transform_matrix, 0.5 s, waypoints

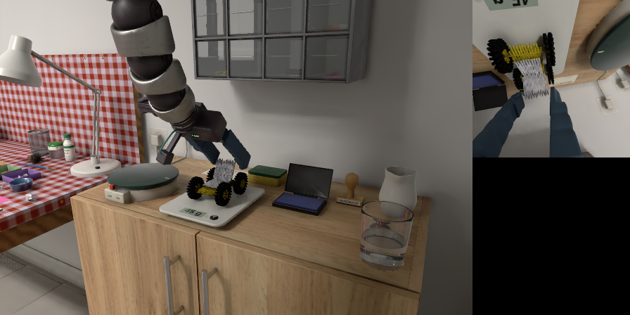R 717 19 101, 74 11 -66, -10 99 6, 66. Camera 38 -436 343, 83 49 -29, 50 -86 -2
matrix: -0.665 -0.096 0.741 0.717 -0.023 0.994 0.108 0.019 -0.747 0.055 -0.663 0.101; gripper: 0.066

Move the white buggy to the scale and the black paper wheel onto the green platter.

matrix: -0.675 -0.099 0.731 0.683 -0.028 0.994 0.109 0.005 -0.737 0.053 -0.674 0.133
